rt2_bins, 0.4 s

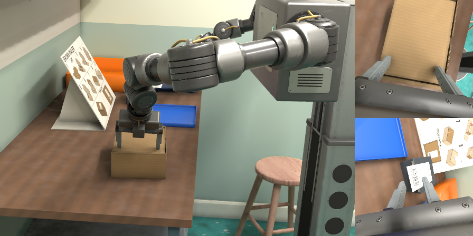R 369 -610 121, 76 15 -63, 65 -9 76, 38. L 503 113 94, 0 -48 -88, -100 5 -3, 100. Base. Camera 521 1539 653, -8 -94 -32, -100 8 4

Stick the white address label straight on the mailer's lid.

0 143 126 109 124 92 129 167 128 128 128 128 128 128 23 128 128 128
